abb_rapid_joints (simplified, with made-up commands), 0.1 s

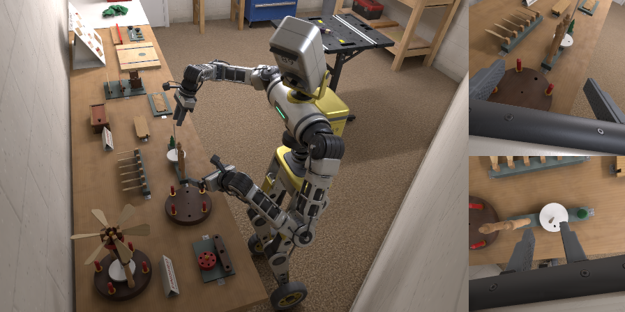R joints 65 54 -49 119 -109 101 48, 450 -233 230, 35 4 -94, 10 -99 -1, 36. L joints 18 24 -9 126 71 -81 153, 414 75 209, 33 -82 -47, -93 -37 0, 110. Torso joints 467. Base. Camera 636 944 1101, -26 -70 -67, -95 31 5
T_ROB_R: MoveAbsJ [65.4,54.4,-48.7,118.9,-109.2,101.2,47.7], v10, fine, tool0;
T_ROB_R: g_MoveTo 35.9;
T_ROB_L: MoveAbsJ [17.6,23.8,-8.5,125.8,70.7,-81.2,153.3], v10, fine, tool0;
T_ROB_L: g_MoveTo 110.0;
Set_torso [466.9];
Set_base [0.0,0.0,0.0];

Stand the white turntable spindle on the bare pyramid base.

T_ROB_R: MoveAbsJ [62.0,53.9,-51.0,115.4,-112.1,98.2,46.1], v300, fine, tool0;
T_ROB_L: MoveAbsJ [21.8,29.2,-0.1,125.7,81.6,-87.0,155.0], v400, fine, tool0;
